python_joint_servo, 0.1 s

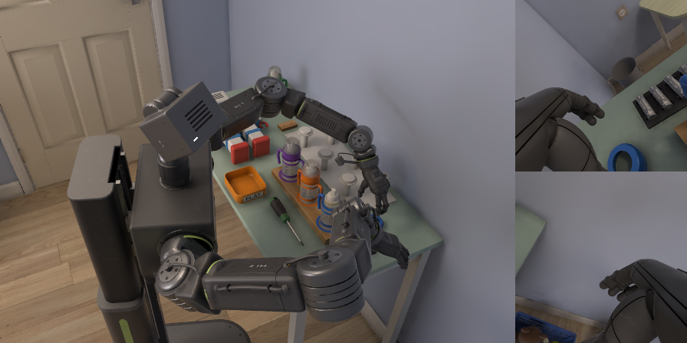R joints 125 30 -126 116 69 -58 93, 520 -85 203, 0 0 -100, 100 0 0, 80, tips 13 -7 104, 18 86 105, 3 86 105, -11 86 102, -24 85 87. L joints 91 47 -105 80 119 -46 -44, 588 198 102, -1 0 -100, -46 89 0, 74, tips 12 4 104, 20 -83 106, 6 -83 106, -8 -34 55, -18 -33 49. Torso joints 645. Base. Camera 150 -780 1147, 8 74 -67, 100 -10 0
right.servo_j([2.177, 0.517, -2.197, 2.022, 1.212, -1.019, 1.624])
right.gripper.move(0.080)
right.move_thumb(0.013, -0.007, 0.104)
right.move_index(0.018, 0.086, 0.105)
right.move_middle(0.003, 0.086, 0.105)
right.move_ring(-0.011, 0.086, 0.102)
right.move_little(-0.024, 0.085, 0.087)
left.servo_j([1.586, 0.821, -1.840, 1.393, 2.079, -0.800, -0.763])
left.gripper.move(0.074)
left.move_thumb(0.012, 0.004, 0.104)
left.move_index(0.020, -0.083, 0.106)
left.move_middle(0.006, -0.083, 0.106)
left.move_ring(-0.008, -0.034, 0.055)
left.move_little(-0.018, -0.033, 0.049)
torso.move(0.645)
base.move(0.000, 0.000, 0.000)

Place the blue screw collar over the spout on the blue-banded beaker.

right.servo_j([2.179, 0.517, -2.196, 2.022, 1.215, -1.019, 1.623])
right.gripper.move(0.081)
right.move_thumb(0.013, -0.008, 0.104)
right.move_little(-0.024, 0.085, 0.088)
left.servo_j([1.481, 0.729, -1.820, 1.223, 2.093, -0.740, -0.823])
left.move_thumb(0.012, 0.004, 0.105)
left.move_index(0.020, -0.083, 0.105)
